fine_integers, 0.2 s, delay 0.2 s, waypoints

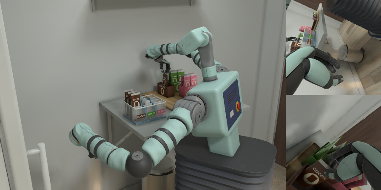R 571 -539 160, -3 -6 -100, -46 -88 7, 8, tips 13 29 104, 20 50 105, 6 49 105. L 434 375 21, 32 -16 -93, 23 97 -8, 13, tips 12 -27 104, 21 -53 105, 5 -52 105. Base. Camera -340 1252 701, 49 -80 -33, -86 -51 -2
57124,-53941,16005,29835,-7296,-257,790,1276,2899,10422,2032,4979,10534,575,4920,10520,43355,37543,2069,3097,27713,-1730,1335,1224,-2656,10401,2054,-5252,10490,534,-5249,10481,0,0,0

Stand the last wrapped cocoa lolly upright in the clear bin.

57263,-53893,15702,29841,-7308,-244,51,1274,3291,10421,2030,4487,10531,575,4432,10518,43335,37555,2079,3095,27684,-1755,1457,1219,-2653,10397,2053,-5257,10488,533,-5267,10489,3,-23,-1
